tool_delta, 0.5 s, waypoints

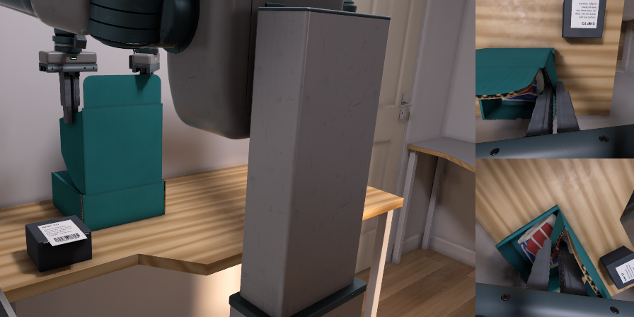R -241 245 1267, 0 100 0, -3 0 -100, 13. L -409 245 1146, 0 100 0, -68 0 -73, 6. Base. Camera 547, 2 27 96, 100 -6 0

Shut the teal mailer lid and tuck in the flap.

R502494500500500524499 L500499500500500500502 B500500500
